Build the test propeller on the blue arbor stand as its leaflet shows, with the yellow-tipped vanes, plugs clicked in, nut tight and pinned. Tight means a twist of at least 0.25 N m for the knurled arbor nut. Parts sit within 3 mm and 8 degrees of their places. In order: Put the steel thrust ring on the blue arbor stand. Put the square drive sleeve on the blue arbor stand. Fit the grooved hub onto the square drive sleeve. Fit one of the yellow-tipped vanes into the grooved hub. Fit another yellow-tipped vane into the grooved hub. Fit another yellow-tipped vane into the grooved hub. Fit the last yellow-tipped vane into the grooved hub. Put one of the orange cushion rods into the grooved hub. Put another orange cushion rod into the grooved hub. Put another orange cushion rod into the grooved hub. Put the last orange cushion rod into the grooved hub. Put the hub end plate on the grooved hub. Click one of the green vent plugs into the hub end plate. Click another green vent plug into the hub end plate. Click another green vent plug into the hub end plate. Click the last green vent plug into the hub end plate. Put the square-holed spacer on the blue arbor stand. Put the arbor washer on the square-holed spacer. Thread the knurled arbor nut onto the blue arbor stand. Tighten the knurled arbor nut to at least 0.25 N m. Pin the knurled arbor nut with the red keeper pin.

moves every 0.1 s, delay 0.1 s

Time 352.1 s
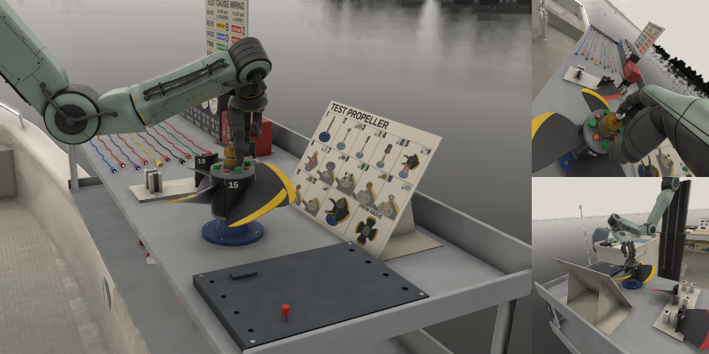C519 R490596565499600507498493600051t519524649i531597651m507589650r487549579e414564518

R510500472i500487499m501500500
R493501467i501486498
R475500469i501490499
R464499484i500501500
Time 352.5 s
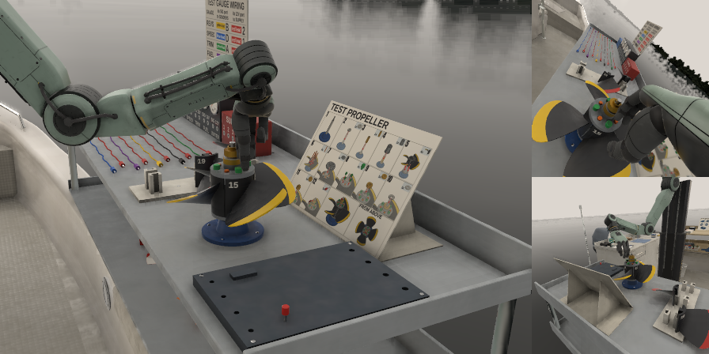C519 R491596553500600507499493600044t519523649i531585649m508588650r487549579e415564514

R461500501i500504501
R470501516
R483502525
R497501526i500501500
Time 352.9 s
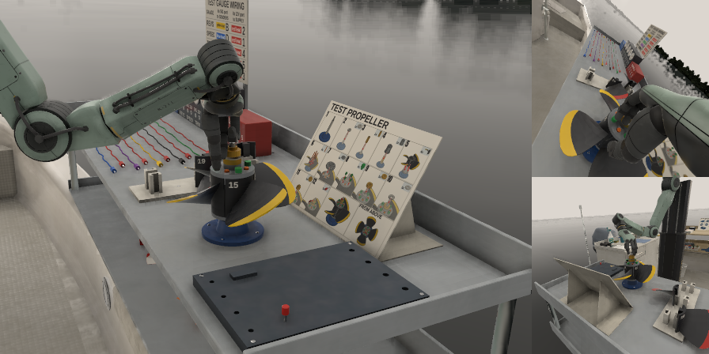C519 R477596555501600507499493600046t519524649i531588650m508588650r487549579e403571513

R508500524
R517500520m499504501
R525500516
R531501508
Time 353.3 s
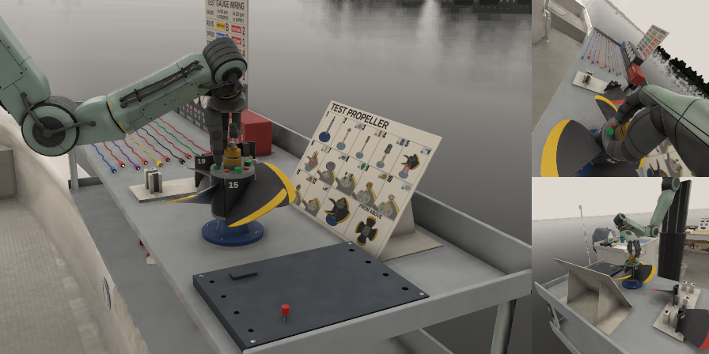C519 R479596564500600507497493600048t519524649i531588650m510593651r487549579e405570517

R530501499
R524500491m499496499
R519498485
R515498478i498491499m500499500
